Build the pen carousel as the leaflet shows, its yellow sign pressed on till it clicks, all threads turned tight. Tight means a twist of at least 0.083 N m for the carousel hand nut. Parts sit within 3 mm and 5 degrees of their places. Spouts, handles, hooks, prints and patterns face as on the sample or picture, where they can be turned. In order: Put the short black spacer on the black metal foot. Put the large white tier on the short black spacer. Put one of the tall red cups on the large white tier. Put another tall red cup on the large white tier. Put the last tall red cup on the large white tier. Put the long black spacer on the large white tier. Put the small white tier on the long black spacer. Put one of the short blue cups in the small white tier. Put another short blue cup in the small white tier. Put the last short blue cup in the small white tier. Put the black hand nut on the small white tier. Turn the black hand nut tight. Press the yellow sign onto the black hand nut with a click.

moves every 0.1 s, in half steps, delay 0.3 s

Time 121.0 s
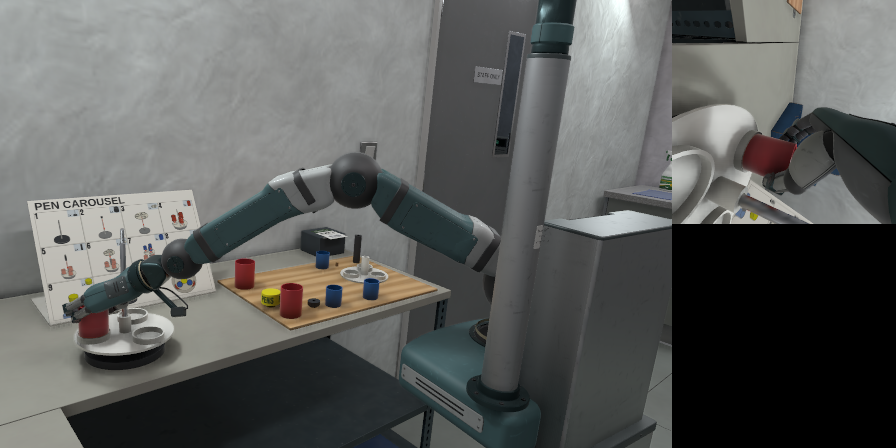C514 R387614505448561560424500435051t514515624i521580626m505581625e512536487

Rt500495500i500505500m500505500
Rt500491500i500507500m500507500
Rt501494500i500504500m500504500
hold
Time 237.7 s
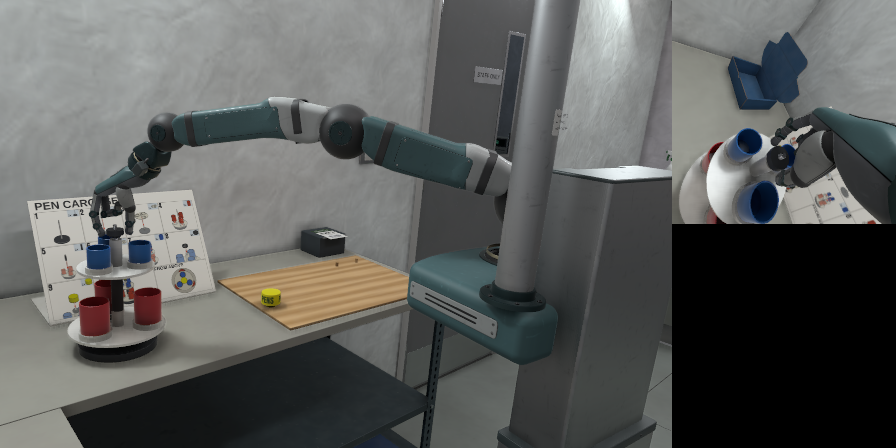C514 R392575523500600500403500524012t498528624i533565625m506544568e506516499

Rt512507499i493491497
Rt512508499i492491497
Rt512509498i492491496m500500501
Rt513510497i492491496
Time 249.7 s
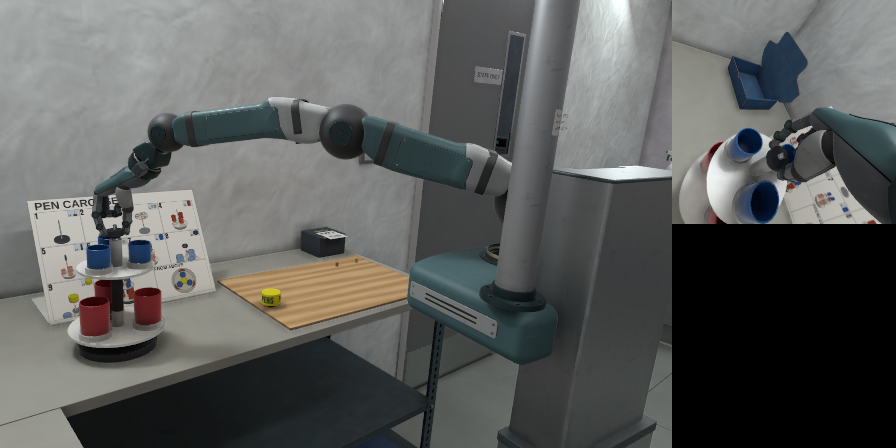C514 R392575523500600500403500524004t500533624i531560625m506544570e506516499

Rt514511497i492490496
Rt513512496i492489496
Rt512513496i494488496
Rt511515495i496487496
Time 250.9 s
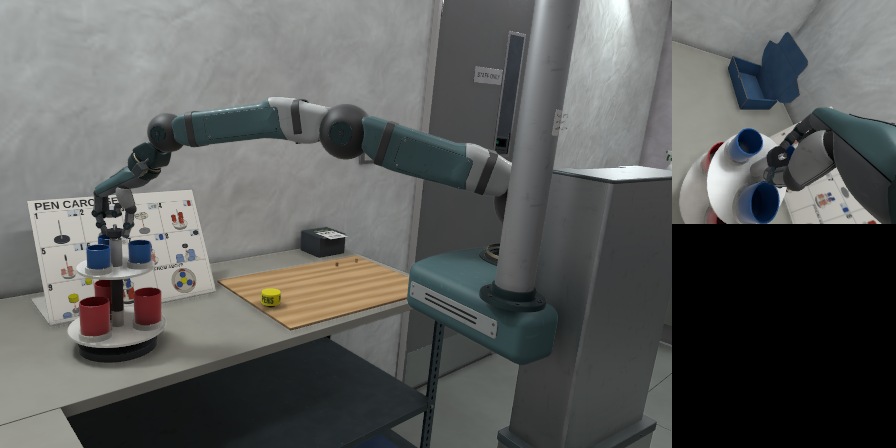C514 R392575523500600500403500524022t517522624i515572625m506544570e506516499

Rt500511499i501489499
Rt508514499i493487497
Rt511514498i491486496
Rt512508500i493490497
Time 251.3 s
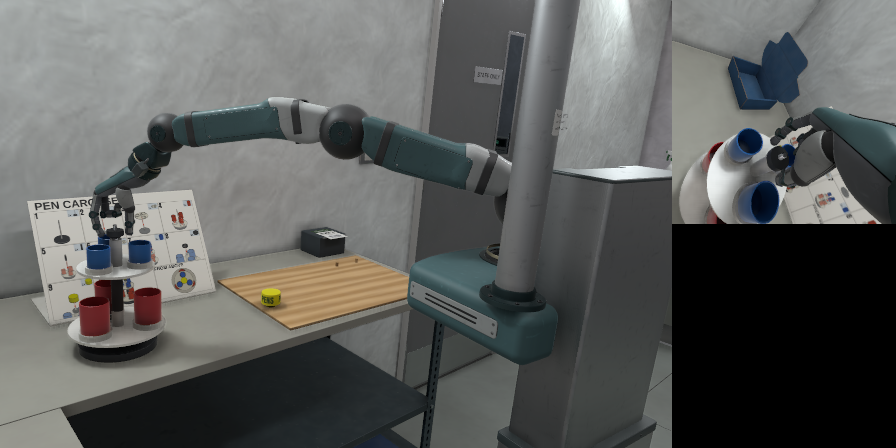C514 R392575523500600500403500524012t497528624i534565625m506544570e506516499

Rt512508499
Rt512508499i494491497
Rt512509498i493490496
Ri493490496
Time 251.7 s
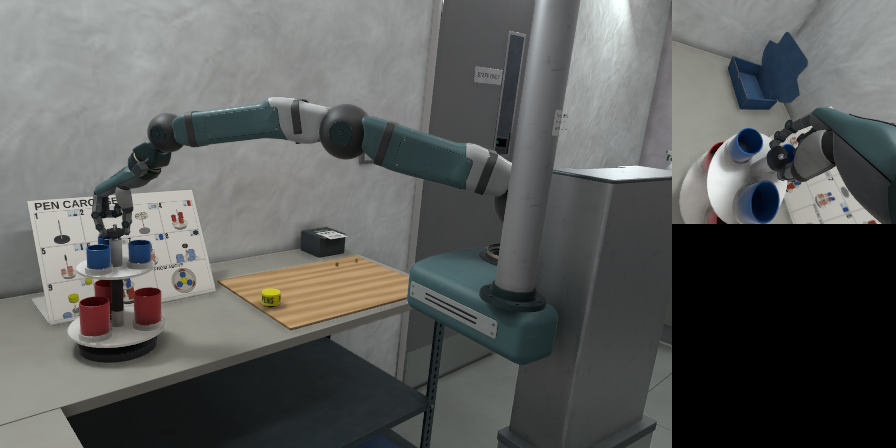C514 R392575523500600500403500524005t500533624i531561625m506544570e506516499

Rt512510498i493490496
Rt512511497
hold
Ri496488496
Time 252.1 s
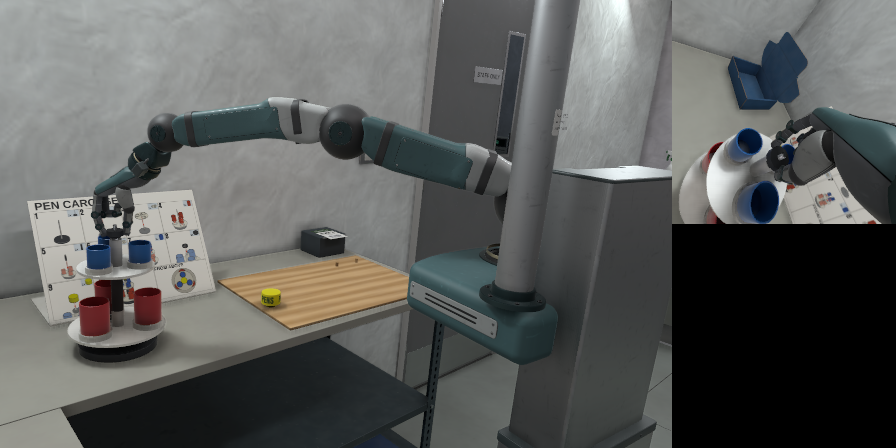C514 R392575523500600500403500524010t503529624i528563625m506544570e506516499

Rt500499499i500502499
Rt498496499i501505499
Ri502504500
Rt496500500i504501500
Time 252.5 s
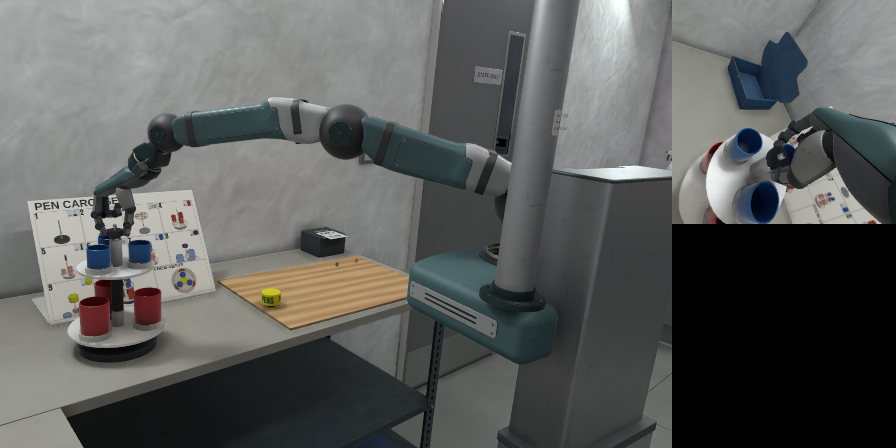C514 R392575523500600500403500524013t507527624i525566626m506544570e506516499

R501500501t493503500i507497500
Rt491506500i508494500
Rt494507500i505494500
Rt500508500i500493499
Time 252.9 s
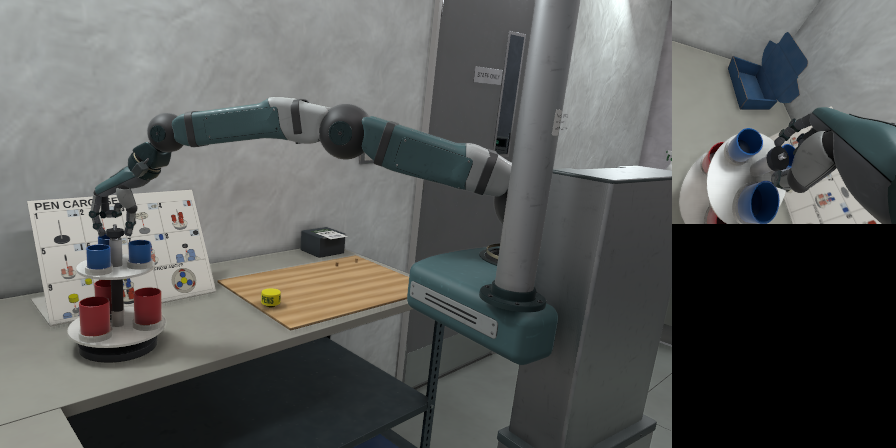C514 R392575523500600500403500524019t505524623i527570625m506544570e506516499

Rt507511500i494489498
Rt511513499i492487497
Rt512508500
Ri494491497
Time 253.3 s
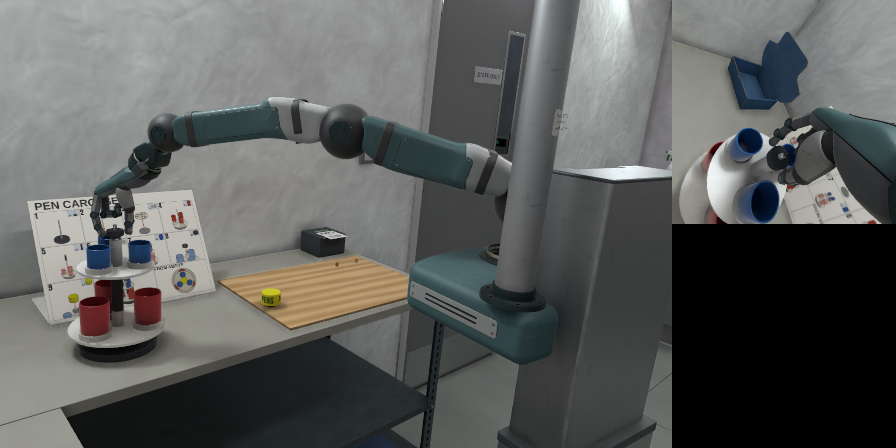C514 R392575523500600500403500524008t497531624i534563625m506544570e507516499

hold
hold
Rt509509499
hold
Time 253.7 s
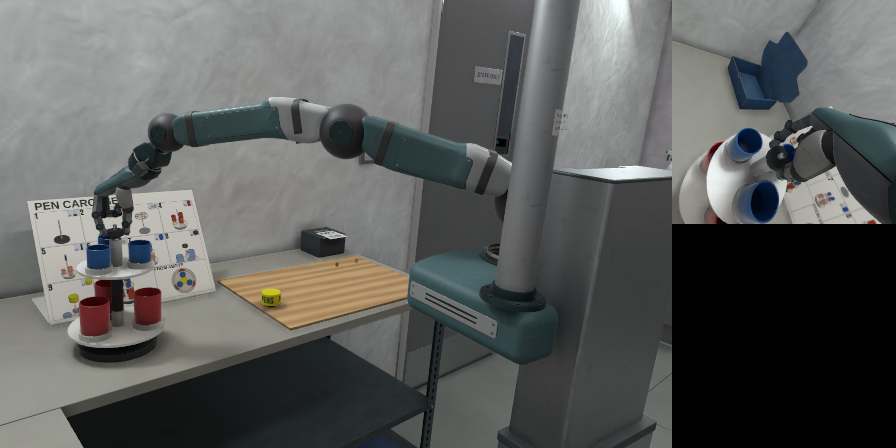C514 R392575523500600500403500524005t501533624i531561625m506544570e507516499

Rt509509499
hold
hold
Rt507512498i495489496
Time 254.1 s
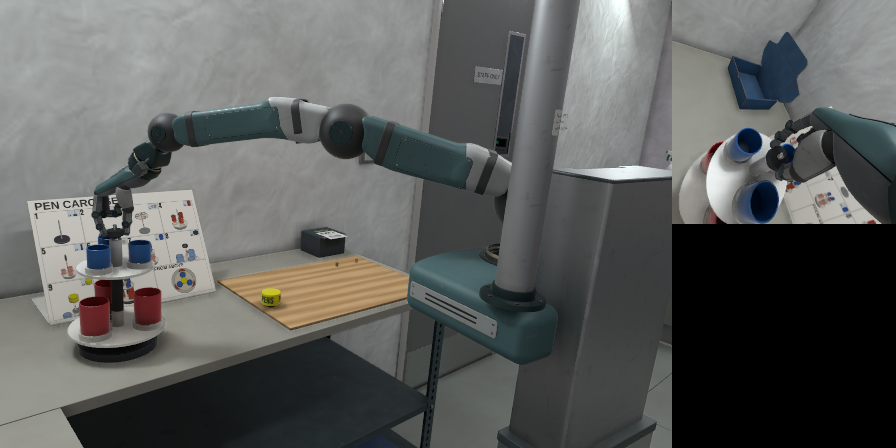C514 R392575523500600500403500524006t502532625i530562625m506544570e507516499

Rt501506499i498495498
Rt496499499i503501499
Rt496497500i504503500
Rt500494500i499506500
Rt508492500i492508500
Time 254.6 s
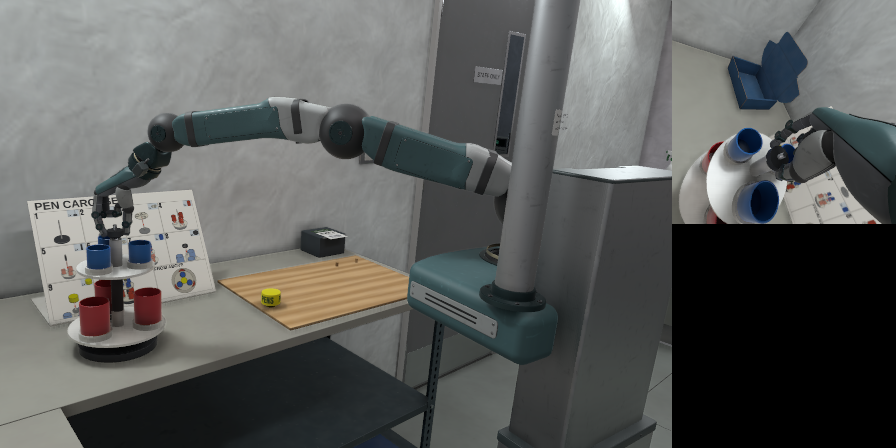C514 R392575523500600500403500524006t501532624i530562625m506544570e506516499

Rt514492500i486508500
Rt515494499i486505500
Rt499501500i501499500
Rt503499500i497501500m500499504
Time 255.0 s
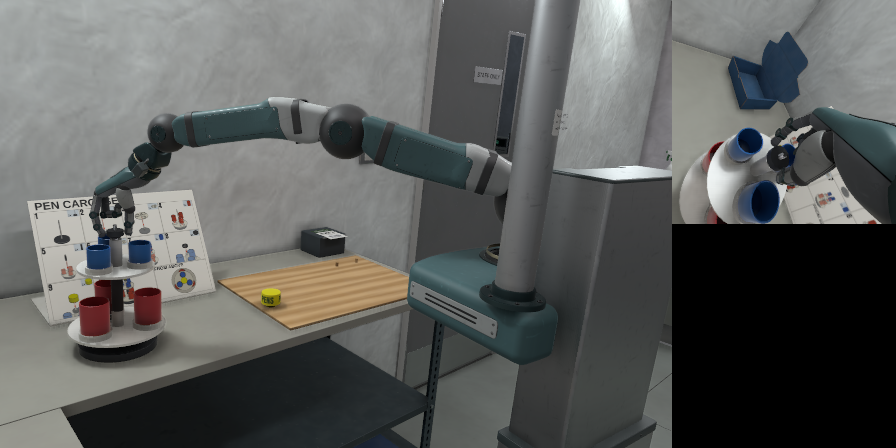C514 R392575523500600500403500524014t501527624i530568625m506544570e506516499

Rt503498500i496501500
Rt505506500i493500500
Rt502505500i497498500
Ri499497500
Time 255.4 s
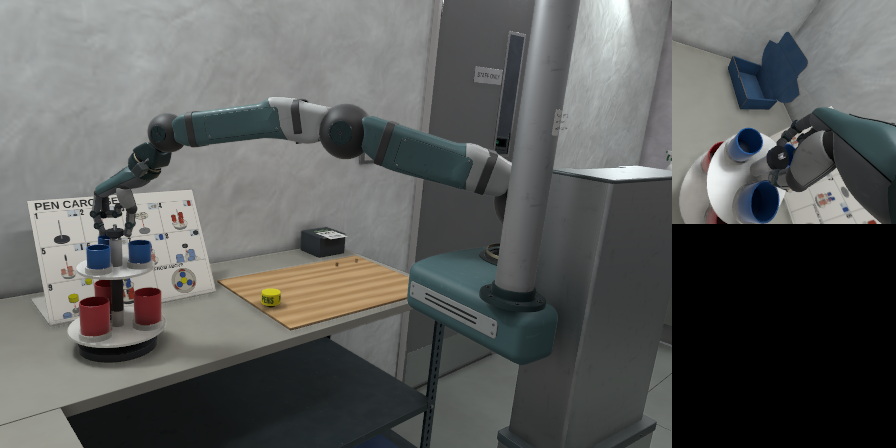C514 R392575523500600500403500524020t510523624i522571625m506544571e507516499

Rt501499500i500496500
Ri500496500
Ri500496500
Rt500504499
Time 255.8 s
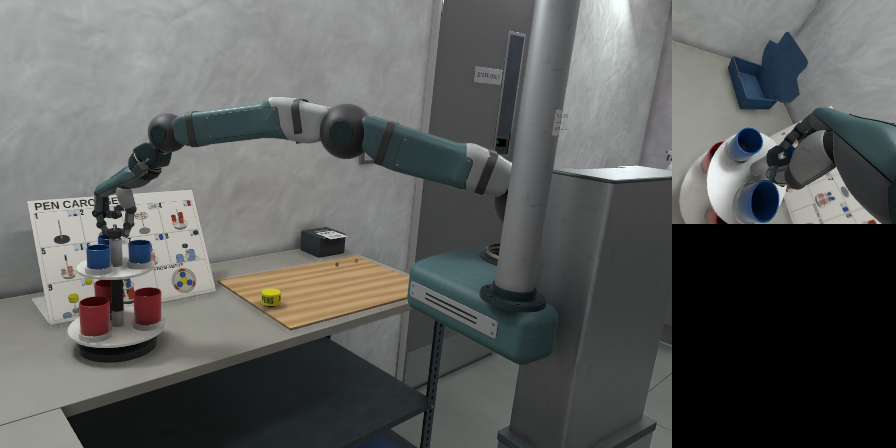C514 R392575523500600500403500524017t515525624i515570625m506543574e507516499

Rt501509498i501493498m500500498
Rt501514497i502488497m500500497
Rm500500497
Rm500500497
Ri501488497m500500497
Rm500500497
Rm500500497
hold
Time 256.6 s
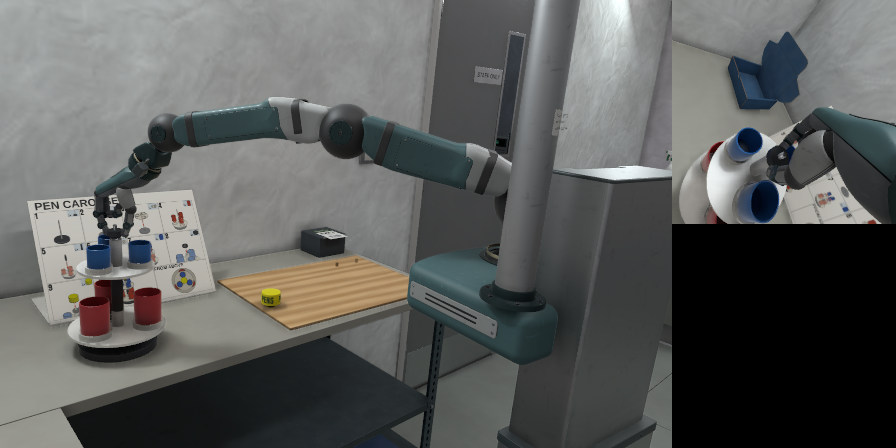C514 R392575523500600500403500524014t515527624i516568625m507543570e507516499

Rm500500497
hold
hold
Rm500501498
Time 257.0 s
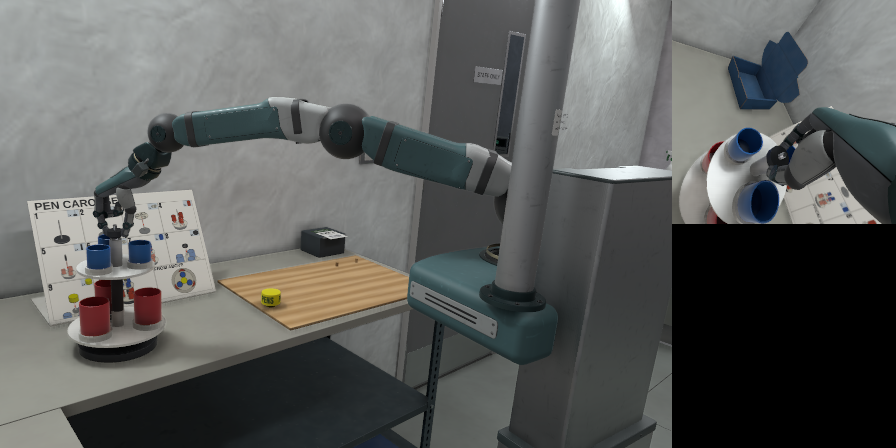C514 R392575523500600500403500524014t515527624i515568625m507544566e506516499

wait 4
Rt501508498i501492498m500500501
Rt500497500i500503500m500500502
Rt498495500i501505500m500500503
Rt493497500i507503500m500500503
Rt486502500i513498500
Rt484507500i516493500m500500502
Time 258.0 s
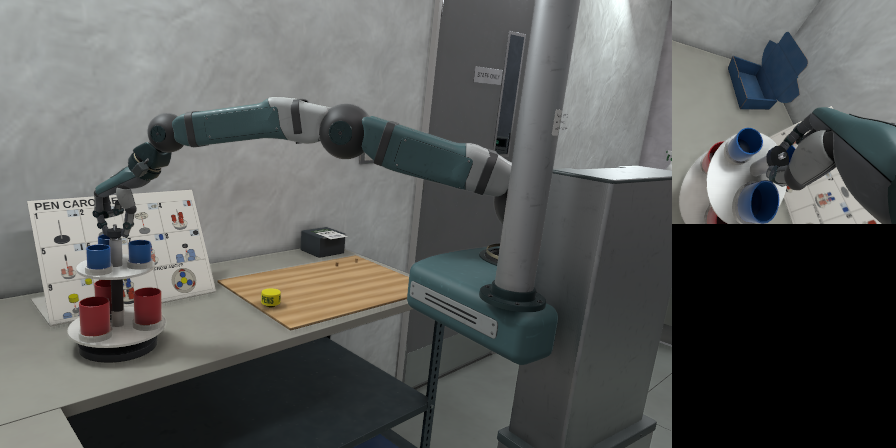C514 R392575523500600500403500524018t515525624i515570625m507545564e506516499

Rt488509500i511492500
Rt498510500i503491499m500500502
Rt507513499i495488497
Rt511514498i492486496
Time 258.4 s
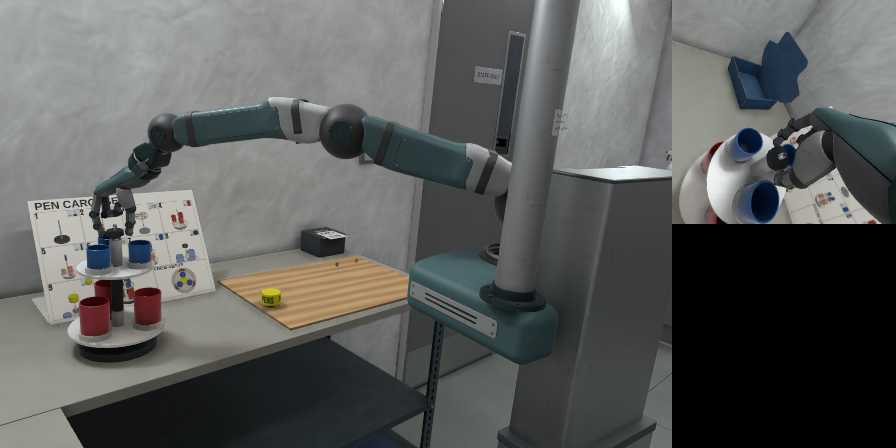C514 R392575523500600500403500524015t499527624i531567625m507544567e506516499

Rt512508499i493490497
hold
Rt512508499i493490497m500500501
Rt512509498i493490496
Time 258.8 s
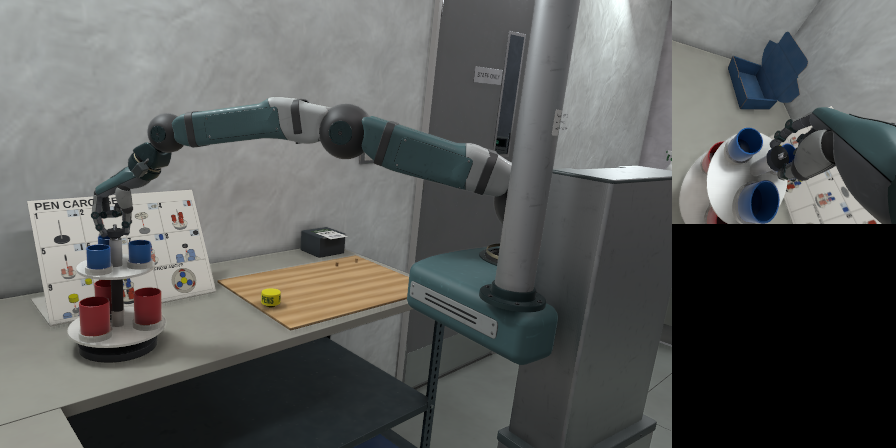C514 R392575523500600500403500524004t499534624i530561625m507544569e506516499

Rt513510497i493490496
Rt513511496i493489495
Rt513513496i494488496
Rt512514496i495487496
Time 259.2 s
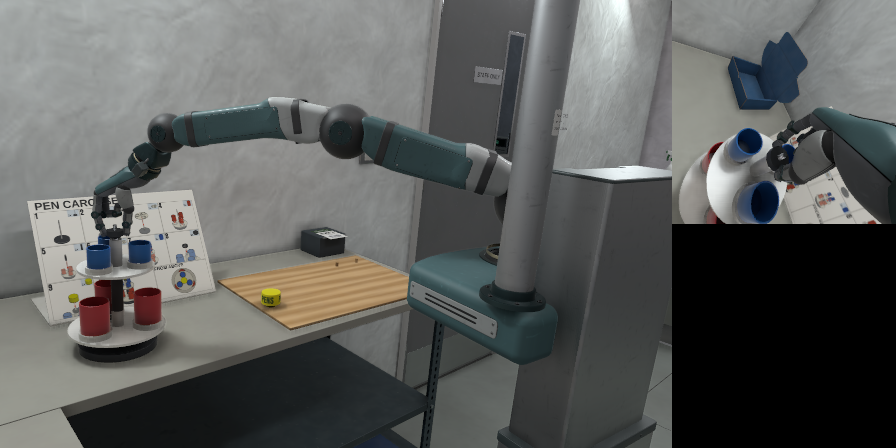C514 R392575523500600500403500524010t504530625i526564625m507544570e506516499

Ri497487496
Rt503500500i496501500
Rt501497499i498504500
Rt500496499i499505500
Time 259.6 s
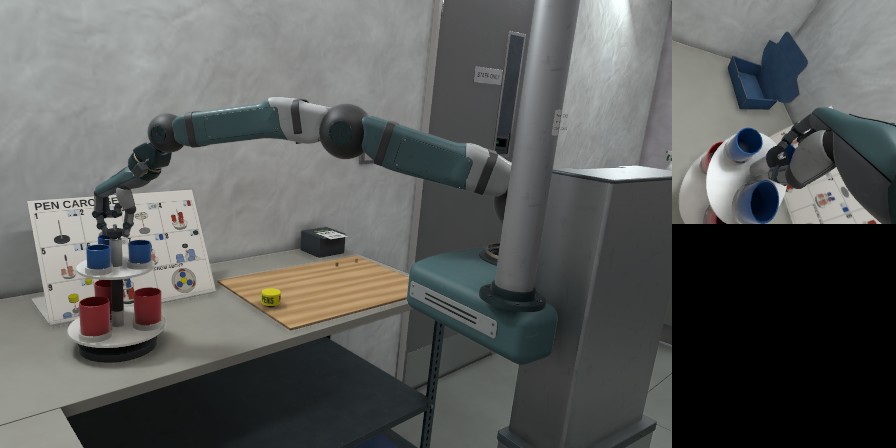C514 R392575523500600500403500524015t513526625i517567625m507544570e507516499

Rt496498499i504503499
Rt489501500i511499500
Rt484506500i516494500
Rt485508500i514492500
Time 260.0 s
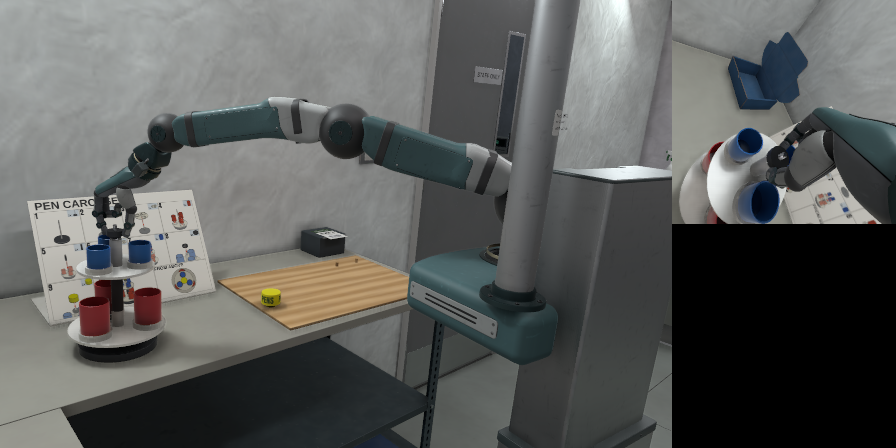C514 R392575523500600500403500524021t514523624i515572625m507544570e507516499

Rt493509500i506491499
Rt504512500i498489499
Rt511514499i493487497
Rt513509500i493489497
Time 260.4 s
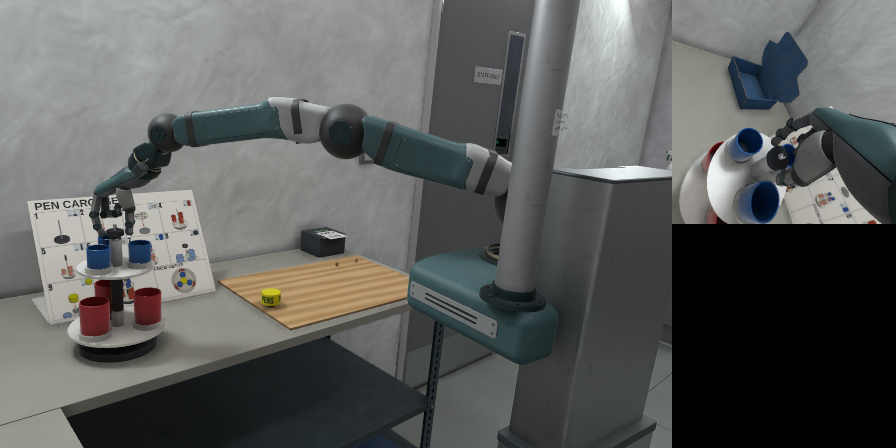C514 R392575523500600500403500524012t497528624i532566625m507544570e506516499

hold
Rt512508499i493490496
Rt513509498i493490496
Rt513510497i492490495
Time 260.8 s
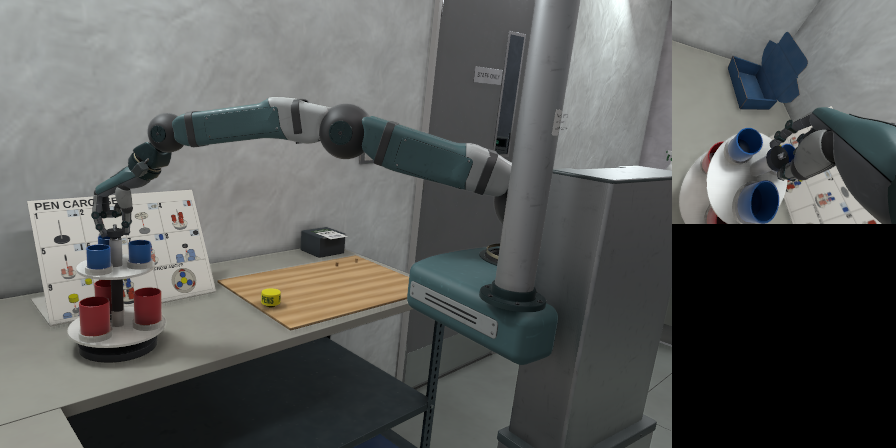C514 R392575523500600500403500524005t500533625i530562625m507544570e506516499

Rt513511496i492489495
Rt514512496i493488496
Rt513514496i494487496
Rt511515496
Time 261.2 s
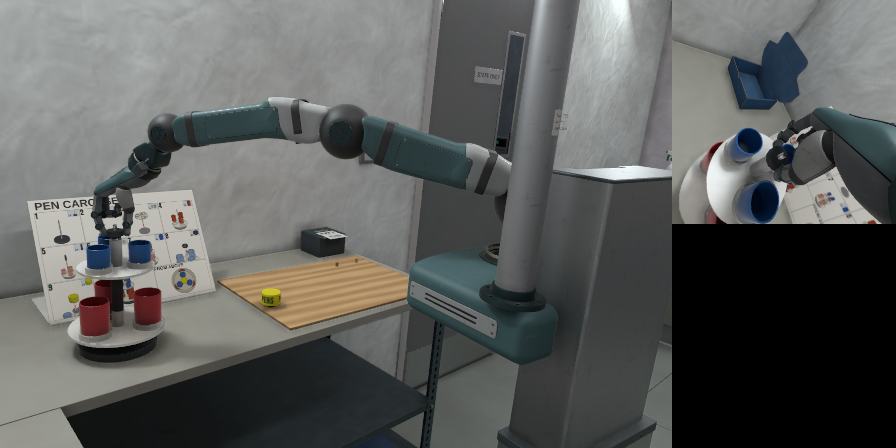C514 R392575523500600500403500524011t504529625i525565625m507544570e506516499

Rt505501500i496500500
Rt502499499i498502500
Rt501497499i499504499
Rt499498499i502503499
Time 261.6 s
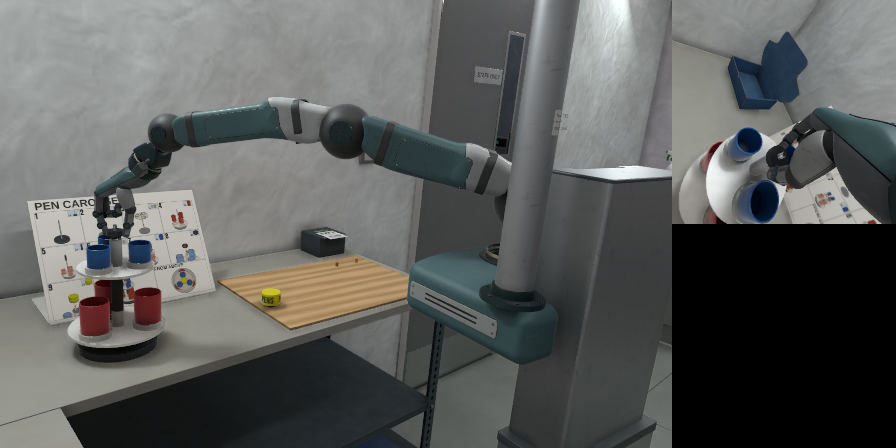C514 R392575523500600500403500524016t513525625i516568625m507544570e506516499

R500500500t492500500i508501500
Rt486504500i514496500
Rt484508500i515492500
Rt490509500i510491500
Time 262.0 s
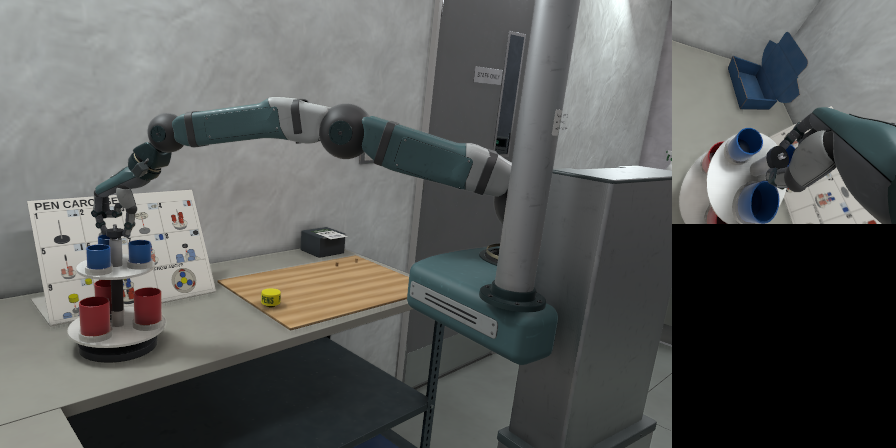C514 R392575523500600500403500524021t513522624i516572625m507544570e507516499

Rt499511500i501490499
Rt508513499i494488497
Rt511514498i492486496
Rt513509500i493489497
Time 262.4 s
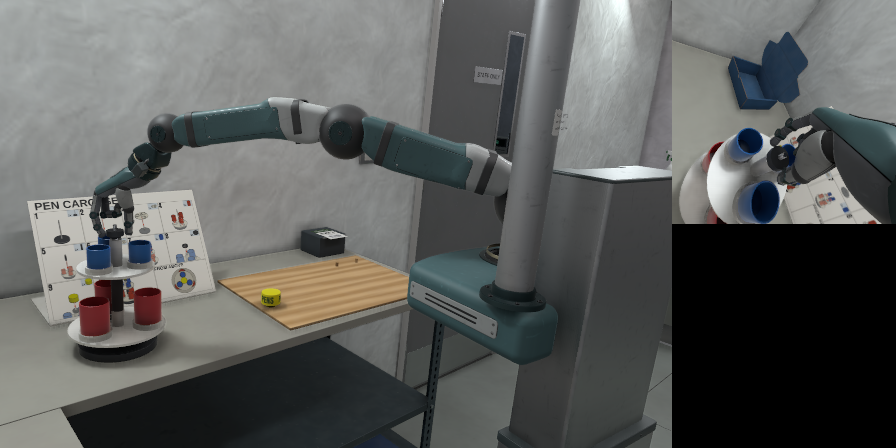C514 R392575523500600500403500524009t497530624i533564625m507544570e506516499

Rt513509500i493489497
Rt513509499i492489496
Rt513510497i492489495
Rt514511496i492489495
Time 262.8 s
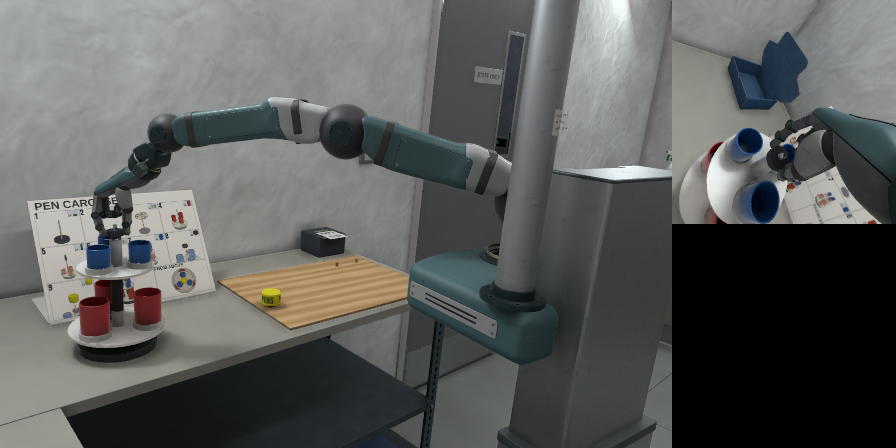C514 R392575523500600500403500524007t499532625i530562625m507544570e506516499

Rt514512496i493488495
Rt513514496i494487496
Rt511515496i496486496
Ri497486496
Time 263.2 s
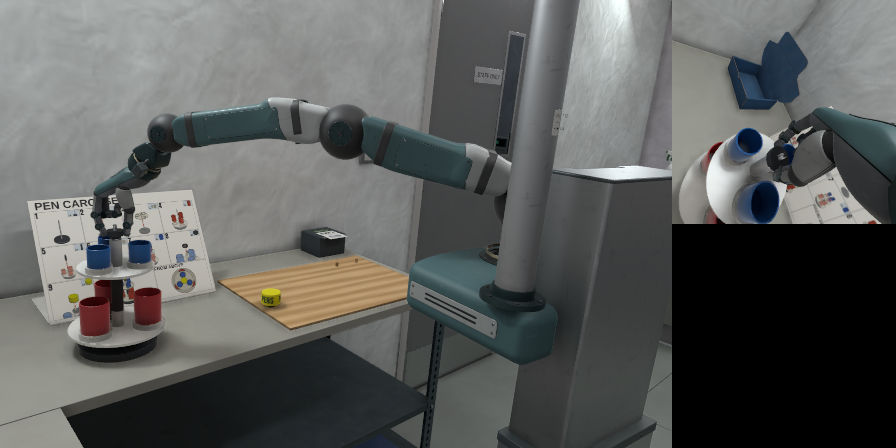C514 R392575523500600500403500524013t506528625i523567625m507544570e506516499

Rt502499499i498501500
Rt500496499i499504500
Rt499496499i501504500
Rt494498500i506502500
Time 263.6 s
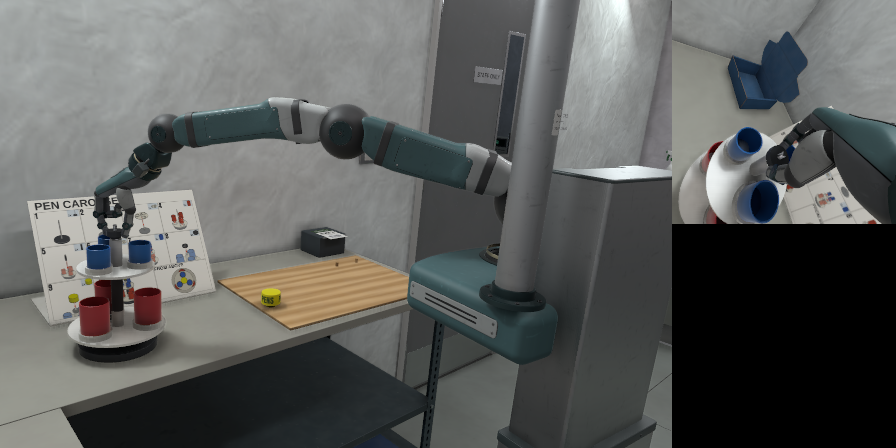C514 R392575523500600500403500524015t516526625i515568625m507544570e506516499

Rt487502500i512498500
Rt483507500i515494500
Rt486509500i512492500
Rt495510500i504491499
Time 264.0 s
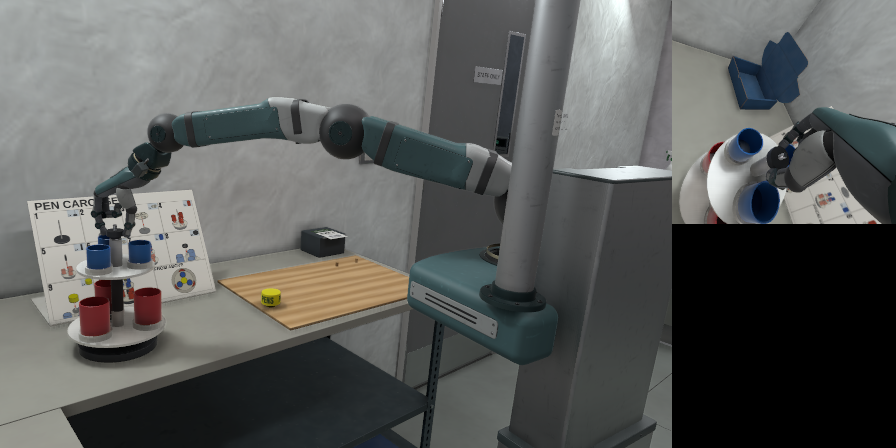C514 R392575523500600500403500524021t512522624i519572625m507544570e506516499

Rt506512500i497488498
Rt511514498i492486496
Rt512509499i493490497
Rt512508499
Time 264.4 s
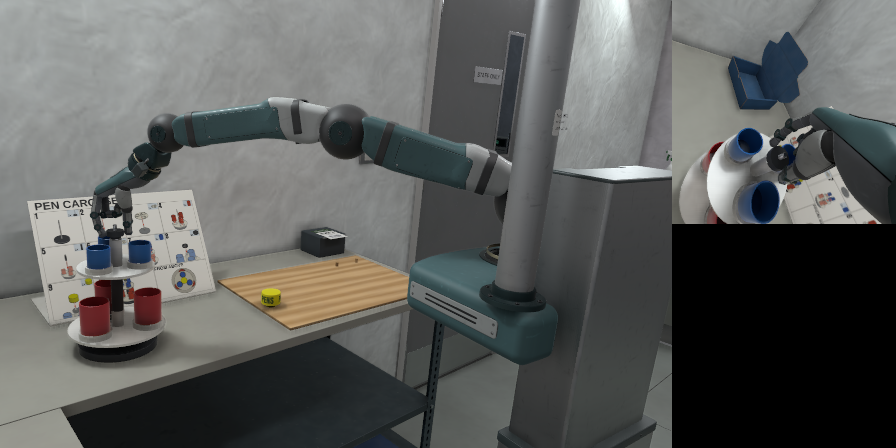C514 R392575523500600500403500524007t497532624i532562625m507544570e506516499

Rt512508499i494490497
Rt512509498i493490496
Rt513510497i493490495
Rt513511496i493489495
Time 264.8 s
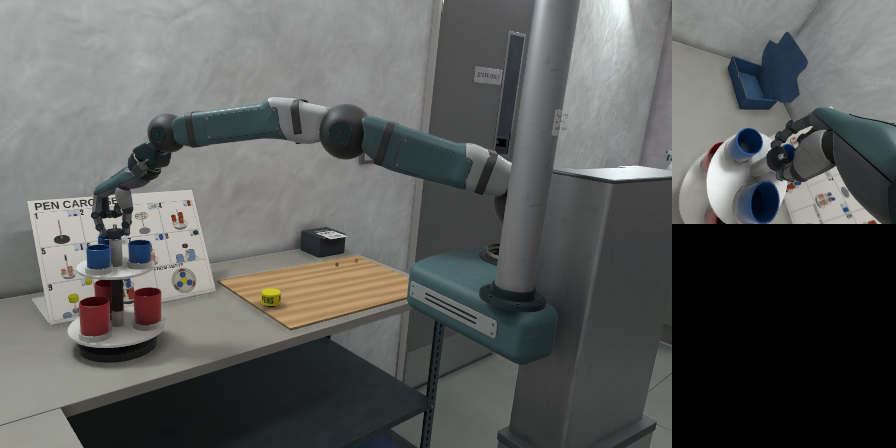C514 R392575523500600500403500524007t501532625i529562625m507544570e506516499

Rt513513496i494489496
Rt512514496i494488496
hold
Rt503500499i496501500
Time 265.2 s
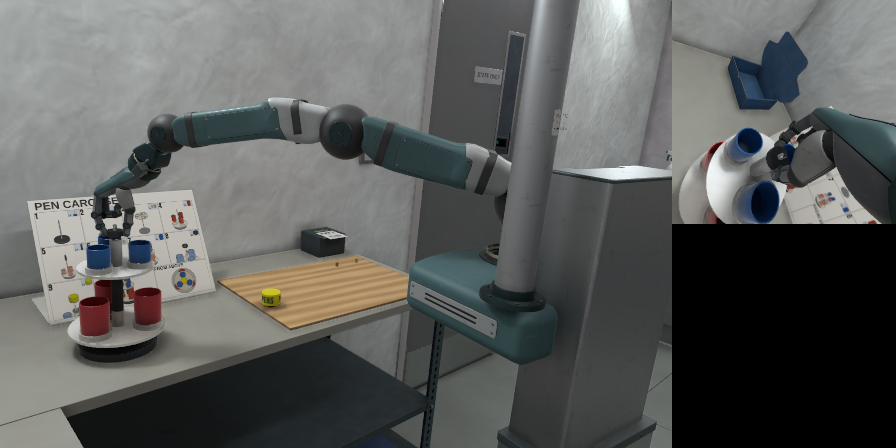C514 R392575523500600500403500524013t508528624i522566625m507544570e506516499

Rt501497499i498504500
Rt500496499i499505500
Rt497497500i503503500
Rt491500500i510500500
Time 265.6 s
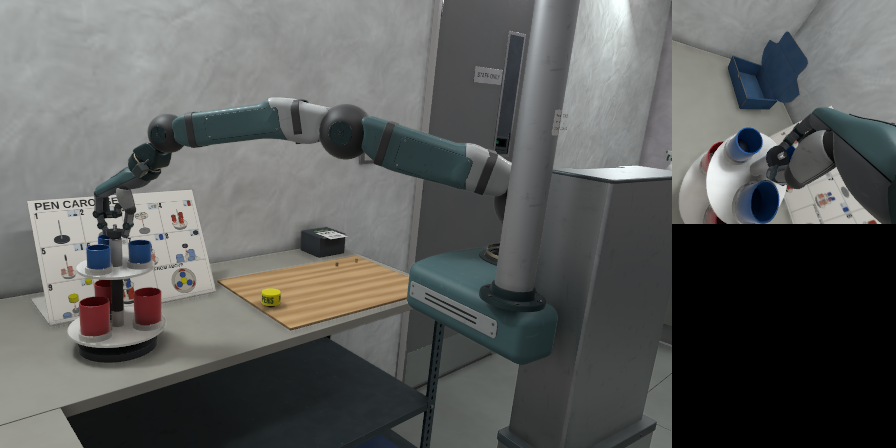C514 R392575523500600500403500524017t514525624i515568625m507544570e506516499

Rt485505500i515495500
Rt485509500i515492500
Rt491509500i508492500
Rt501511500i499490499
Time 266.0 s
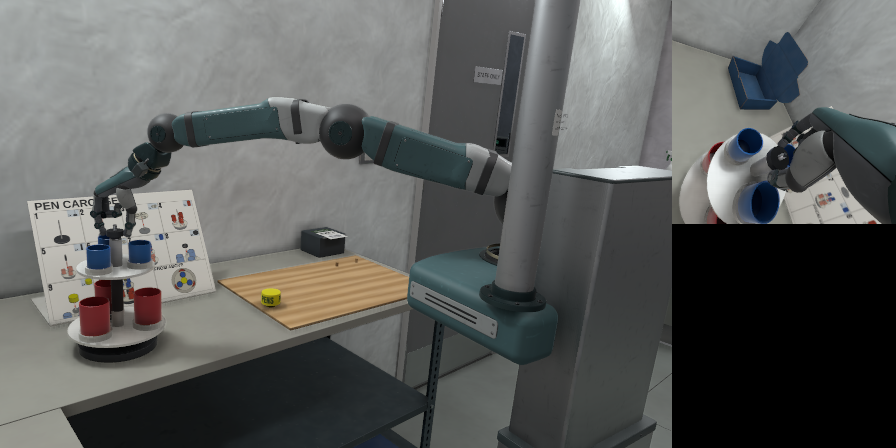C514 R392575523500600500403500524021t508523624i522571625m507544570e506516499

Rt509514499i493487497
Rt511514499i492487496
Rt512508500i494490497
Rt513508499i494490496
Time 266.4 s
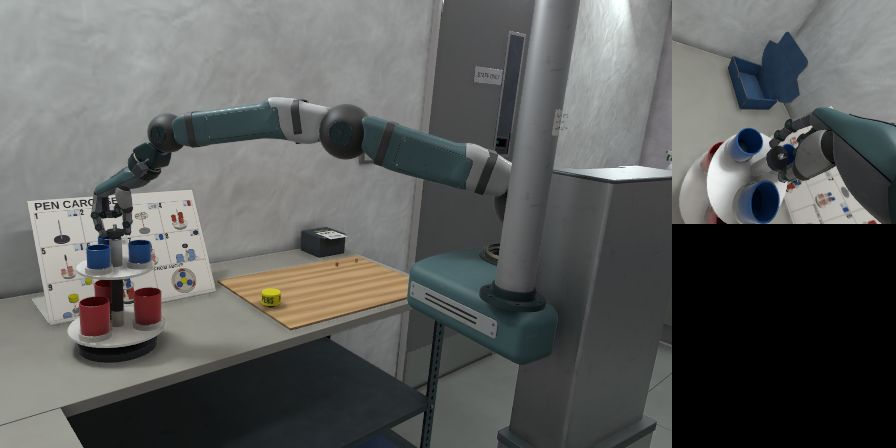C514 R392575523500600500403500524005t498533624i531561625m507544570e506516499

Rt513508498i493490496
Rt513509497i492490495
Rt513510497i492490496
Rt513512496i493489495
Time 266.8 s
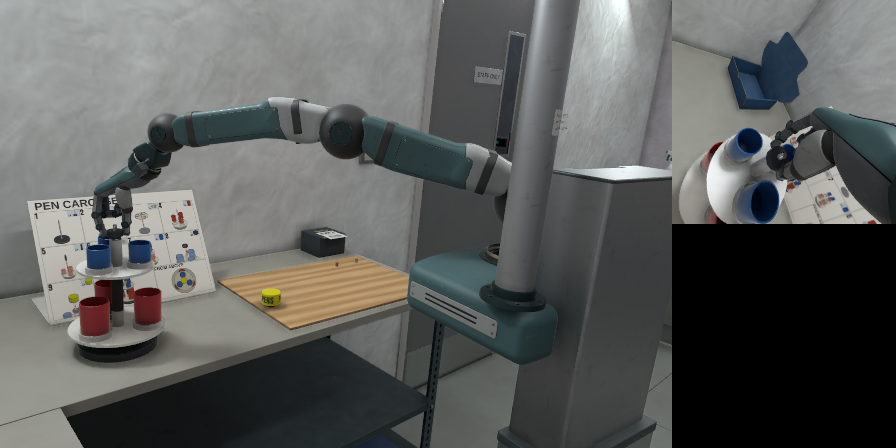C514 R392575523500600500403500524007t502532625i529562625m507544570e506516499

Rt512514496i494488496
Rt511515496i496487496
Ri498486496
Rt502499499i498502500
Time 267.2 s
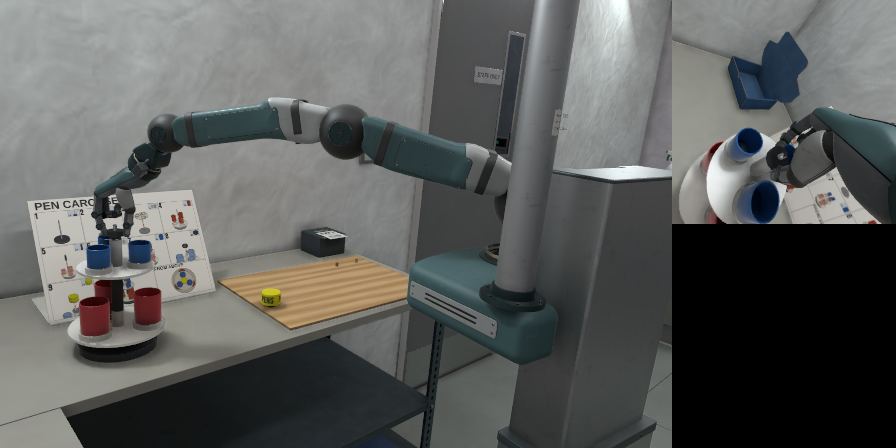C514 R392575523500600500403500524014t509527625i520567625m507544570e506516499

Rt501496499i499505500
Rt499497499i501504500
Rt493499500i507502500
Rt486503500i513497500
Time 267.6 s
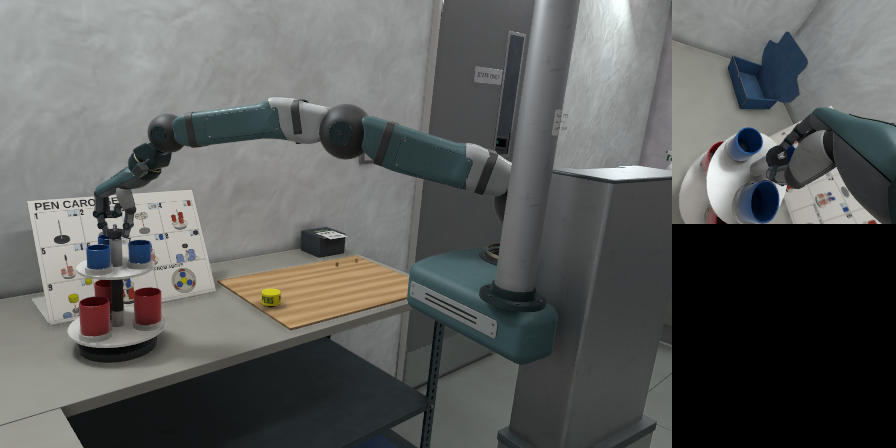C514 R392575523500600500403500524018t514524625i515569625m507544570e506516499

Rt484507500i516493500
Rt488509500i511491500
Rt498510500i503491499
Rt507513499i495488497
